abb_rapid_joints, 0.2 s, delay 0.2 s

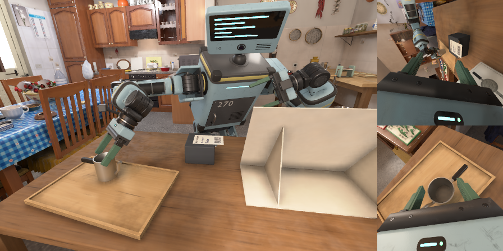R joints 140 92 -107 110 -135 90 88, 447 -655 88, 24 -66 -71, -94 -34 0, 80. L joints 92 9 -36 102 -80 80 -143, 431 -84 228, -31 -88 -35, 48 18 -86, 80. Torso joints 321. Base. Camera 1019 -518 389, -90 24 -37, 28 96 -3
T_ROB_R: MoveAbsJ [140.4,92.0,-106.7,110.2,-134.7,89.7,88.0], vmax, fine, tool0;
T_ROB_R: g_MoveTo 79.8;
T_ROB_L: MoveAbsJ [91.9,8.5,-36.1,102.3,-79.6,79.8,-142.6], vmax, fine, tool0;
T_ROB_L: g_MoveTo 80.1;
Set_torso [321.3];
Set_base [0.0,0.0,0.0];

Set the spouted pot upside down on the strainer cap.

T_ROB_R: MoveAbsJ [140.1,92.2,-106.7,110.3,-134.8,89.1,87.7], vmax, fine, tool0;
T_ROB_R: g_MoveTo 39.7;
Set_base [-0.1,0.0,0.0];
